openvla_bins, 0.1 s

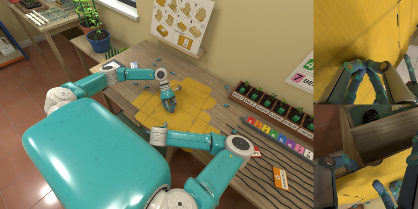R 43 159 802, 17 16 97, 16 -98 13, 40, tips 0 -27 111, 97 0 108, 0 27 111, -96 0 109. L 85 32 884, 28 93 25, 88 -15 -45, 1, tips 0 8 124, 6 0 123, 0 -6 123, -9 0 124. Base. Camera 733, 3 -61 -79

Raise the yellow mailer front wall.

129 125 126 130 129 128 81 128 128 128 128 128 128 128 128 128 128 128 128 128 128 128 128 128 128 0 128 128 128 128 128 128 128 128 128 128 128 128 128 128 128
